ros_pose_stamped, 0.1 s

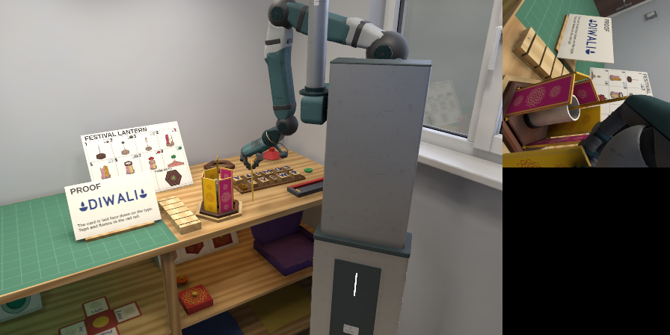R 119 451 186, 40 24 -88, -40 91 6, 0, tips 15 38 124, 20 52 125, 4 53 125. Base. Camera -1157 -101 729, 85 37 -37, 39 -92 -1
pose: {position: {x: 0.1189, y: 0.4514, z: 0.1859}, orientation: {x: -0.192, y: 0.951, z: 0.078, w: 0.228}}
gripper: {position: 0.0000}
thumb: {thumb_x: 0.0147, thumb_y: 0.0382, thumb_z: 0.1236}
index: {index_x: 0.0205, index_y: 0.0521, index_z: 0.1252}
middle: {middle_x: 0.0043, middle_y: 0.0529, middle_z: 0.1248}
base: {forward: 0.0000, left: 0.0000, turn_left: 0.000}

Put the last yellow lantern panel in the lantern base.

pose: {position: {x: 0.0997, y: 0.4883, z: 0.1777}, orientation: {x: -0.202, y: 0.950, z: 0.091, w: 0.221}}
thumb: {thumb_x: 0.0151, thumb_y: 0.0505, thumb_z: 0.1194}
index: {index_x: 0.0200, index_y: 0.0443, index_z: 0.1218}
middle: {middle_x: 0.0047, middle_y: 0.0482, middle_z: 0.1226}
base: {forward: 0.0000, left: 0.0000, turn_left: -0.001}
